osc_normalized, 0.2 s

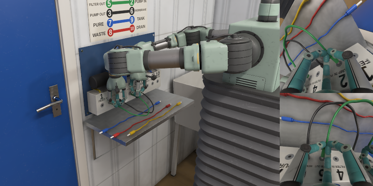R 592 47 92, 3 10 -100, 34 94 10, 1, tips 0 -10 146, 9 5 146, -1 6 142. L 591 191 90, 0 -6 -100, 21 98 -6, 1, tips 0 11 146, 2 -5 144, -8 -4 145. Base. Camera -231 987 628, 60 -70 -39, -76 -65 -1

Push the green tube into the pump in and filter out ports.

[-0.006, -0.003, -0.006, 0.003, -0.212, 0.000, 0.87, 0.000, 0.000, 0.000, 0.000, 0.000, 0.000, 0.000, 0.000, 0.000, 0.001, 0.001, -0.004, 0.001, -0.172, 0.000, 0.87, 0.000, 0.000, 0.000, 0.000, 0.000, 0.000, 0.000, 0.000, 0.000, 0.000, 0.000, 0.000]
